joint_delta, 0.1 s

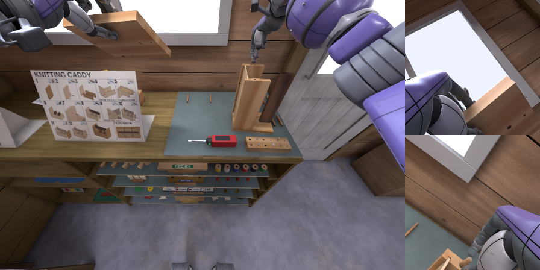R joints 118 19 -65 41 60 -73 19, 739 -192 301, 0 0 -100, 100 0 0, 7, tips 15 31 125, 16 63 126, 6 44 70, -10 40 65. L joints 114 78 -68 133 36 -46 65, 531 202 434, 74 -20 -64, -62 17 -76, 12, tips 15 -33 125, 23 -60 125, 3 -59 124, -11 -43 56. Torso joints 441. Base. Head 1 49. Camera 161 1 501, 66 1 -75, 1 -100 0

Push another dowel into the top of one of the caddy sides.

R502499501498500499499500t500499500i500501500m500500502r500500501 L500501500501499500501488t502463483i498516494m502517490r500500500 B500500500
